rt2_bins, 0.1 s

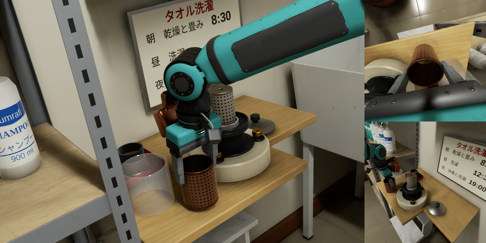R 633 232 88, 16 -1 -99, 7 100 0, 79. Camera 59 667 518, 74 -54 -40, -64 -75 -16

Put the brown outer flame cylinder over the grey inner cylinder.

0 130 122 145 128 129 128 101
